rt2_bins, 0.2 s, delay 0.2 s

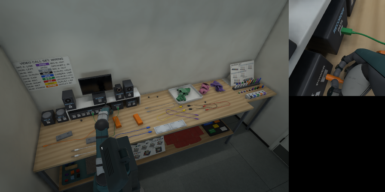R -48 -714 32, 48 -62 -62, -81 -5 -58, 1, tips 18 34 106, 21 56 109, 7 45 63. Base. Camera -16 498 1282, -27 -71 -66, -94 33 3

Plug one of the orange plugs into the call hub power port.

0 128 125 128 128 128 128 255 128 128 128 128 128 128 128 128 128 128 128 128
